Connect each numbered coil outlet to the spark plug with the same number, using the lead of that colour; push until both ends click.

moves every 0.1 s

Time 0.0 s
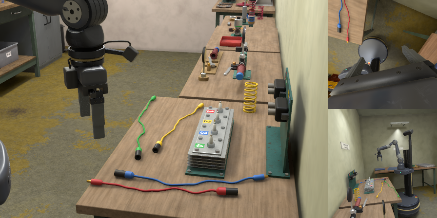C521 R462590456500600500537500407110e389505488

hold
B501502499
B503507495
B507514490
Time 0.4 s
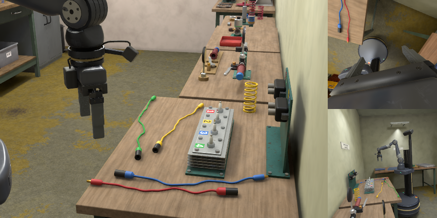C521 R461590456500600500536500407110e389505489

B511521486
B515528481
B518534477
B520540473
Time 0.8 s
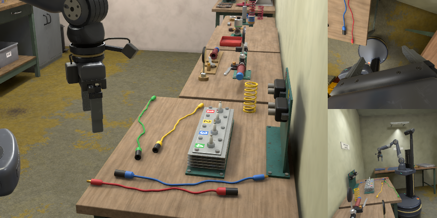C521 R461590465500600500530500405110e390505500

B523544469
B526549466
B529553463
B531557460
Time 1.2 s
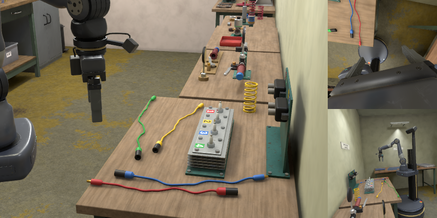C521 R461590478500600500519500402110e394505520

B532559459
R500500500 B533561457
B534562457
B534562457
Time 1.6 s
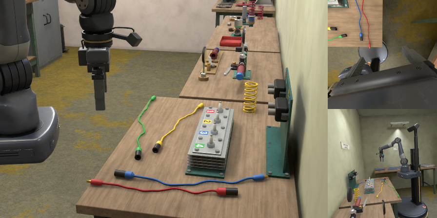C521 R463590494500600500507500400110e402505545

B534563456
B533561457
B532559459
B531556461
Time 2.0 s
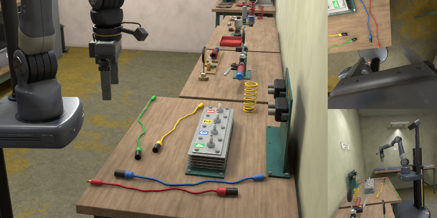C521 R467590511500600500494500400110e413505568

B528552464
B526549466
B523545469
B520539473
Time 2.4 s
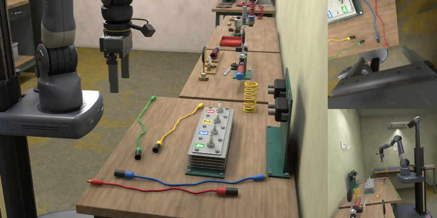C521 R472590522500600500484500401110e424505586

B518534477
B515527481
B510520486
B506514490
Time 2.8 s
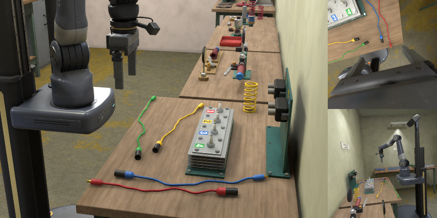C521 R475590528500600500479500402110e431505595

B503507496
hold
hold
hold
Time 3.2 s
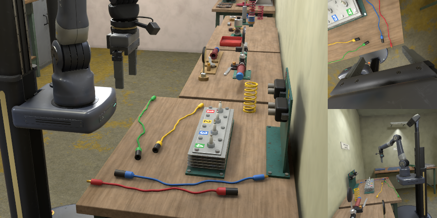C521 R475590529500600500478500402110e432505597

hold
R501501503500499500460
R503503508500498499460
R508508518501495498460
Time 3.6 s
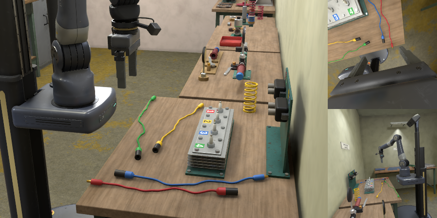C521 R476591531501600500481500402092e432504597

R513512528501493498460
R517516538501490498460
R519519544502488497460
R521520547502488496464
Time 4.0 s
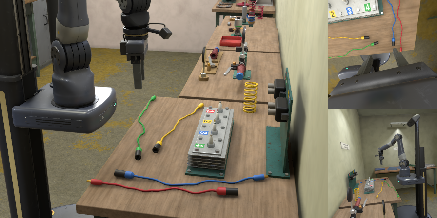C521 R484599548505600503496503400056e431503603

R521520547502488496500
R521520548502487496500
R521521547502487496500
R521521547502488496500
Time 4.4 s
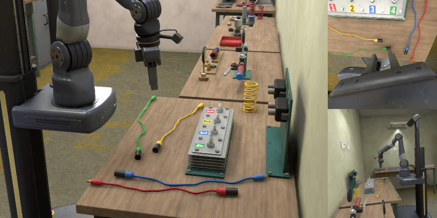C521 R493608569509599506515505401034e431503607

R521521547502488496500
R521520547502488496500
R521521548503487496500
R521521548503487496500
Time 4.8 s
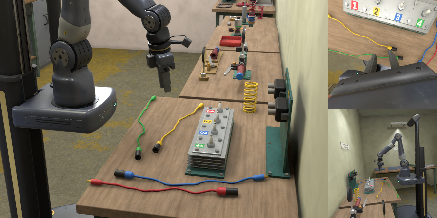C521 R502617589513599511534506406034e436503608

R521521547502488496500
R521520547502488496500
R521520547503488496500
R521520547503487496500
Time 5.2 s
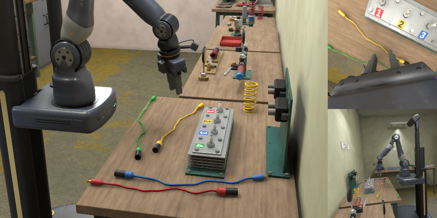C521 R511626610516597516551506414034e446505610

R521521548502487496500
R521521547502488496500
R522520547502488496500
R521520547503488496500
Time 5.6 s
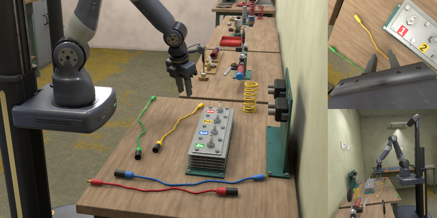C521 R520635631517596521566505425034e459510615

R521521548503487496500
R521520547502487496500
R522520547502488496500
R521520547503488496500
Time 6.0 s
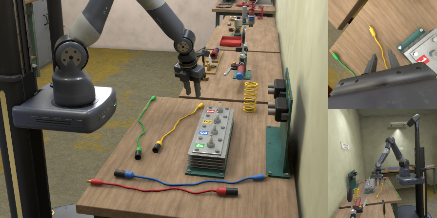C521 R529644651518595527579503439034e472518624

R520520546503488496500
R518518541502489496500
R515514533502491497500
R510508521501494498500
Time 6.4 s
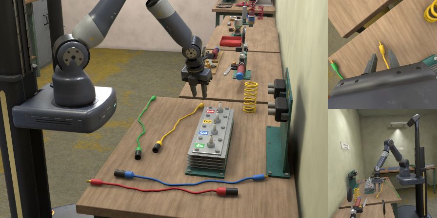C521 R536652667517593532587501451034e481526633

R506504510501497499500
R502501503
hold
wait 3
R499498499
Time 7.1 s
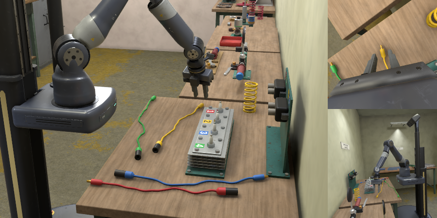C521 R537652669517593533588500453034e482528634

hold
hold
hold
R499505500
R498513500
